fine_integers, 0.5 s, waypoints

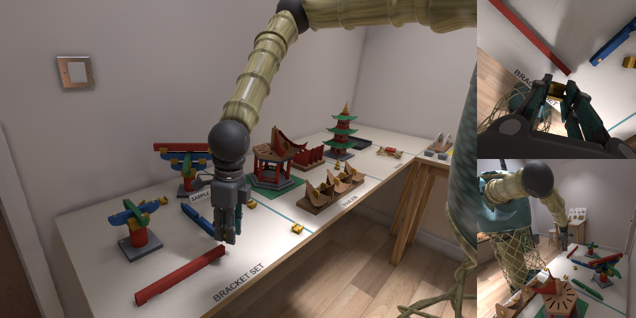R 541 -112 99, 0 0 -100, 4 -100 0, 27. Camera 329 357 502, 35 -86 -38, -92 -38 3
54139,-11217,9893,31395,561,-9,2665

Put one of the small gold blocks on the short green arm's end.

63878,-7868,15727,29922,9456,-72,2262
